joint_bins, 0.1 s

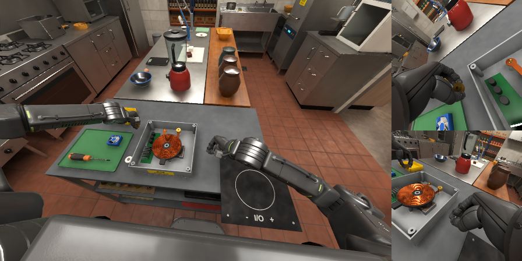R joints 33 40 -56 135 28 -74 74, 398 -22 152, -6 43 -90, 99 16 1, 0, tips 13 36 102, 20 42 105, 4 41 105, -8 35 51, -18 34 46. L joints 104 64 -133 103 48 -41 75, 537 357 109, -2 0 -100, -98 -19 2, 17, tips 13 -25 104, 20 -53 105, 5 -55 105, -9 -36 47, -18 -35 43. Torso joints 820. Base. Head 6 52. Camera 128 9 623, 62 6 -78, 10 -99 0

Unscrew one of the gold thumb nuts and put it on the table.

128 128 128 128 128 128 128 0 128 128 128 128 128 128 128 128 128 128 128 128 128 128 128 111 128 139 122 122 133 127 6 128 128 128 128 128 128 128 128 128 128 128 128 128 128 128 128 128 128 128 128 128
